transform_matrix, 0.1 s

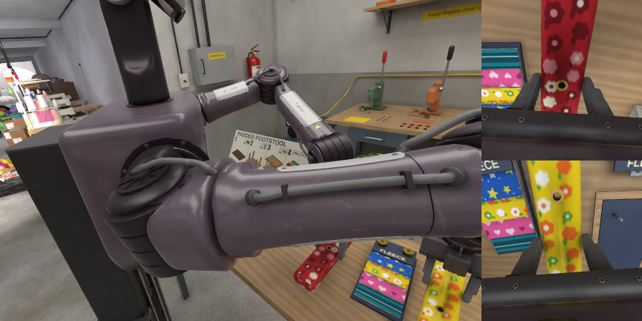R 569 -217 110, 1 0 -100, 52 -85 0, 55. L 416 -35 93, 0 0 -100, -49 87 0, 55. Base. Camera 119 -456 589, 18 90 -41, 97 -24 -10
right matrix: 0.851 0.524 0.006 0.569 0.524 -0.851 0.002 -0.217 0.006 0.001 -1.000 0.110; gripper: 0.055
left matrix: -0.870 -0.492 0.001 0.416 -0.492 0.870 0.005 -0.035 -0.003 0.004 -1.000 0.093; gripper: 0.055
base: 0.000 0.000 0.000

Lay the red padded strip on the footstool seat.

right matrix: 0.753 0.658 0.002 0.560 0.658 -0.753 0.012 -0.207 0.010 -0.008 -1.000 0.137; gripper: 0.042
left matrix: -0.799 -0.602 0.006 0.417 -0.602 0.799 0.016 -0.023 -0.015 0.009 -1.000 0.123; gripper: 0.042
